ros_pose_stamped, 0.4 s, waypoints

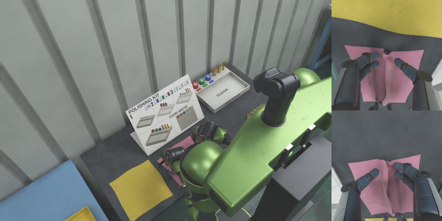R 425 -77 894, 0 0 -100, -100 1 0, 32, tips 0 -26 145, 12 24 147, -12 24 146. L 424 129 895, 0 0 -100, 100 -1 0, 32, tips 0 25 145, 12 -24 147, -12 -24 147. Base. Camera -210 513 2321, 52 -33 -78, -62 -78 -8
right_pose: {position: {x: 0.4251, y: -0.0766, z: 0.8941}, orientation: {x: 0.703, y: -0.711, z: 0.000, w: 0.002}}
right_gripper: {position: 0.0323}
right_thumb: {thumb_x: 0.0000, thumb_y: -0.0256, thumb_z: 0.1453}
right_index: {index_x: 0.0115, index_y: 0.0237, index_z: 0.1466}
right_middle: {middle_x: -0.0115, middle_y: 0.0240, middle_z: 0.1460}
left_pose: {position: {x: 0.4239, y: 0.1290, z: 0.8953}, orientation: {x: 0.711, y: 0.703, z: 0.000, w: 0.000}}
left_gripper: {position: 0.0320}
left_thumb: {thumb_x: 0.0000, thumb_y: 0.0252, thumb_z: 0.1452}
left_index: {index_x: 0.0115, index_y: -0.0240, index_z: 0.1467}
left_middle: {middle_x: -0.0115, middle_y: -0.0239, middle_z: 0.1466}
base: {forward: 0.0000, left: 0.0000, turn_left: 0.000}

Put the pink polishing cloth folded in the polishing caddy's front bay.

right_pose: {position: {x: 0.4255, y: -0.0762, z: 0.8788}, orientation: {x: 0.703, y: -0.711, z: 0.000, w: 0.002}}
right_gripper: {position: 0.0329}
right_thumb: {thumb_x: 0.0000, thumb_y: -0.0263, thumb_z: 0.1455}
right_index: {index_x: 0.0115, index_y: 0.0233, index_z: 0.1462}
right_middle: {middle_x: -0.0115, middle_y: 0.0241, middle_z: 0.1460}
left_pose: {position: {x: 0.4240, y: 0.1293, z: 0.8807}, orientation: {x: 0.711, y: 0.703, z: 0.001, w: 0.001}}
left_gripper: {position: 0.0324}
left_thumb: {thumb_x: 0.0000, thumb_y: 0.0257, thumb_z: 0.1450}
left_index: {index_x: 0.0115, index_y: -0.0238, index_z: 0.1470}
left_middle: {middle_x: -0.0115, middle_y: -0.0239, middle_z: 0.1465}
base: {forward: 0.0000, left: -0.0001, turn_left: 0.000}
